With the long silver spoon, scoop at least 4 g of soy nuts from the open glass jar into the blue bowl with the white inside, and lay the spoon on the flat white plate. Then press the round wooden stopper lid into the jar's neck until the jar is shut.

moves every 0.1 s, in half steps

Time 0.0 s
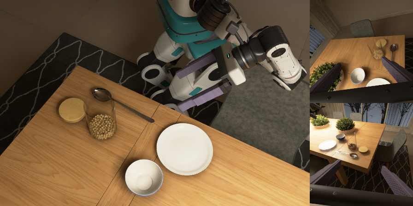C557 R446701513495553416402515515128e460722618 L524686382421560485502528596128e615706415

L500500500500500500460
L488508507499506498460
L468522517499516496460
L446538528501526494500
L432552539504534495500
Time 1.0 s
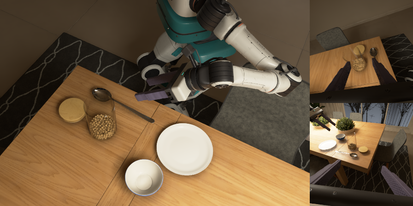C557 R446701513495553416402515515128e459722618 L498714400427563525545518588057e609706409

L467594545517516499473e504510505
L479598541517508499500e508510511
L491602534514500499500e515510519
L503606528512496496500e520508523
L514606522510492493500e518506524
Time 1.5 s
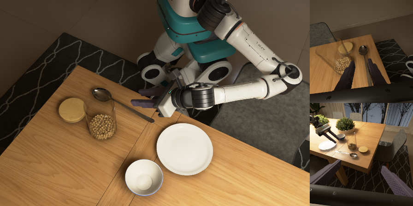C557 R446701513495553416402515515128e459722618 L494739410429560537549505587040e612708413

L511600517507492492500e512504516
L499590516504494495500e502500503
L490572510502496496500e491502492
L488548507
L492526503
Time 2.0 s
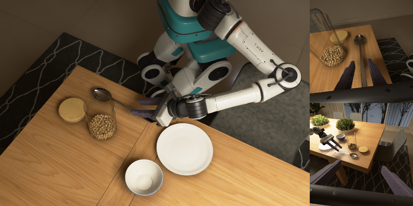C557 R446701513495553416402515515128e460722618 L493762414430561536545500589040e612709413

hold
hold
L500502500
L497514502
L495524504
L496526501
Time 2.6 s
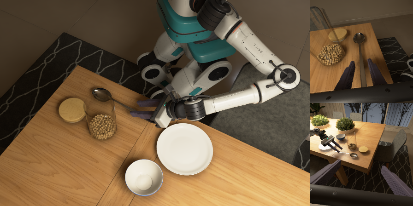C557 R446701513495553416402515515128e460722618 L493765414430561536545500589040e611709412

L497526502
L498520501
L500512500
hold
hold
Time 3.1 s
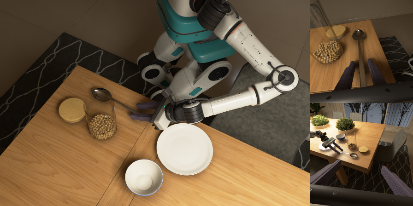C557 R446701513495553416402515515128e460722618 L492769414430561536545500589040e610709411

L500502500500502500460
hold
hold
hold
hold
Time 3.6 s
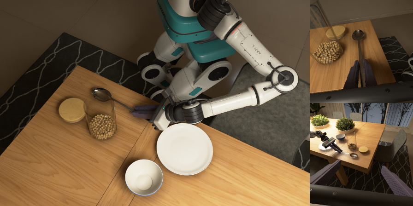C557 R446701513495553416402515515128e460722618 L492769414430561536546500589014e610710411

hold
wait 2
L496478501e503498500
L492452503e503494500
L488436507e499488496
L483432508e497488492
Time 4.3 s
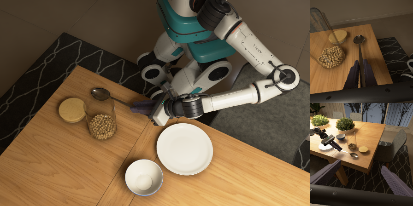C557 R446701513495553416402515515128e460722618 L491761415430562536546500589014e610708411

L478434511e494490489
L475434514e485490484
L471436515e483490481
L471434515e476492478
L480426507500498500500e478490481
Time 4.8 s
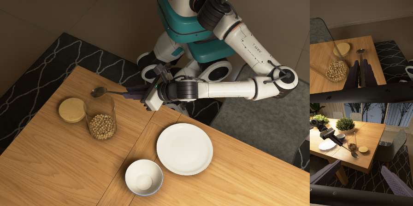C557 R446701513495553416402515515128e460722618 L484742418430562536546500589015e605705406

L490416500499498498500e482492483
L492406496496500495500e471488475
L491402494494498489500e458478464
L492400493493496485500e439468456
L493400490493496485500
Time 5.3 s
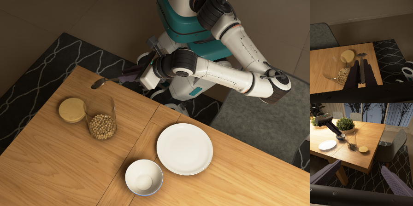C557 R446701513495553416402515515128e460722618 L482717417436570531544500590014e595699397

L495402484493498485500
L497402477492498483500
L500404467491496482500
L502410456491496482500
L508420441490496480500e429444489
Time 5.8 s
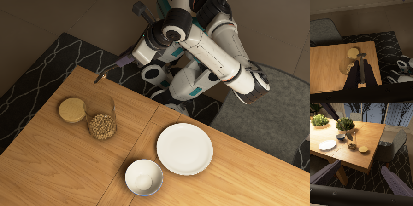C557 R446701513495553416402515515128e459722618 L482690410448582524541499591014e572686388

L511434429489494478500e440440498
L512460433491494482500e456458501
L511486442492496486500
L509500446492498486500e482478503
L509504453492498486500e495468506
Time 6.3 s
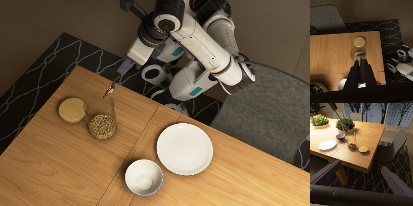C557 R446701513495553416402515515128e459722618 L485680393463591516538499592014e560674388

L507510460493496488500e502476506
L504512472497498492500e502488503
hold
L500502497
hold
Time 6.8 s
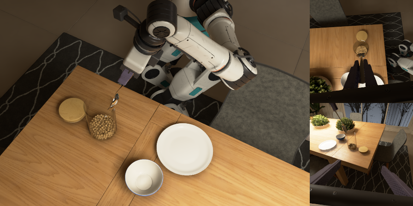C557 R446701513495553416402515515128e460722618 L486682387468594513537500593014e561671389

hold
L483512508501498504500
L464526515503498508500
L453546518500500500500
L453564518496502488500
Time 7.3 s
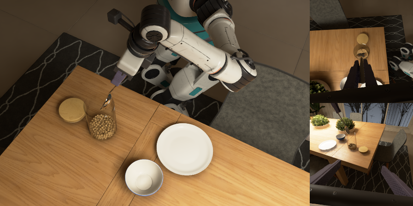C557 R446701513495553416402515515128e460722618 L480688389466593513536500593014e560673389

L462576516494500482500
L476582508493500480500
L485580507493500480500
L486572505492500483500e480502500
L492560503e494504499
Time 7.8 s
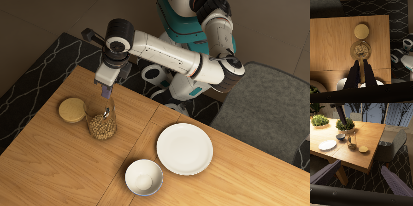C557 R446701513495553416402515515128e460722618 L473710392484599506536500593014e552673388

L500550500500500500500
L504542499504500505500
L504538499504500509500
L504532499505500514500
L504526499507500515500
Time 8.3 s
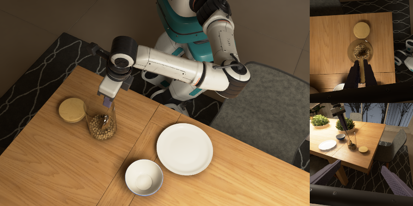C557 R446701513495553416402515515128e460722618 L473721392478597508536500593014e559679387

L502520499508500517500
L497514500506500518500
L496510501506500518500
L497510502507500520500
L500506500509500518500
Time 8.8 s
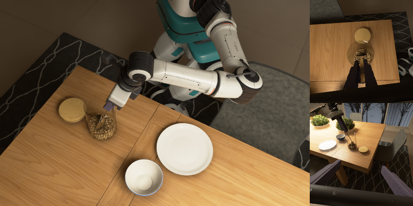C557 R446701513495553416402515515128e459722618 L473726392462592515536500593014e570686388

L505498496508500517500
L509488496506500518500
L518480494506500518500
L524474492507500520500
L527472489510500523500
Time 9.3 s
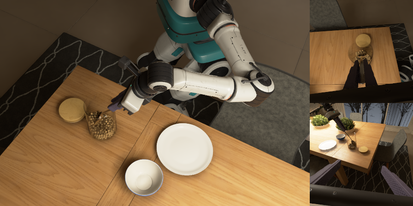C557 R446701513495553416402515515128e459722618 L476723391450585519536500593014e581693390

L533472487512500529500
L539476485513500533500
L541486484514500535500e560560540
L539492485514500535500
L538500487514500535500
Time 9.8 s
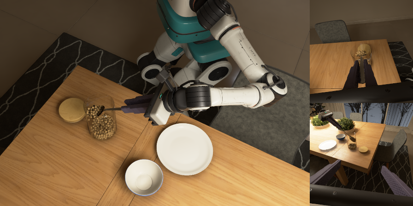C557 R446701513495553416402515515128e460722618 L487717387427562528536500593014e597707400

L535508486514500535500
L530514487514500535500
L530516490514500535500
L530516490514500535500
L529516488514500535500e500564540
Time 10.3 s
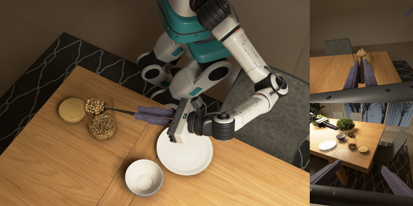C557 R446701513495553416402515515128e460722618 L496721383411530535536500593014e605722413

L523516490514500535500
L516514495513500533500
L510514497513500533500
L504512499513502533500e487534520
L500510500511500527500e493518510
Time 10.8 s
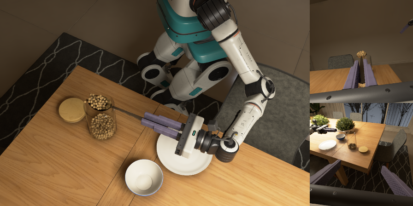C557 R446701513495553416402515515128e460722618 L500725382407498536536500593014e602737421

L498506501506500518500e493512508
L498502501503500510500
hold
hold
hold
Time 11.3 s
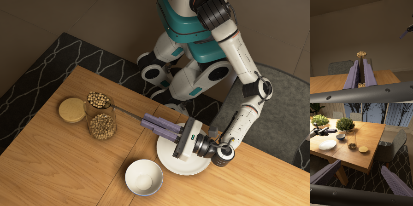C557 R446701513495553416402515515128e460722618 L500726382408486536536500593014e601739422

hold
L500498500501500502500
hold
hold
hold
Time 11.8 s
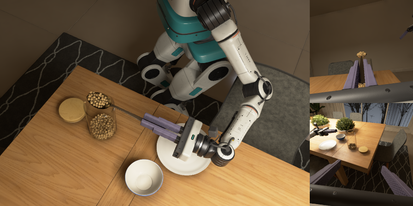C557 R446701513495553416402515515128e460722618 L500726382408486536536500593014e601739422

L510494490500498500500e514482495
L520488480500496500500e523468490
L535490466499494498500e518472491
L546496455499492496500e510482493
L558504444499492496500
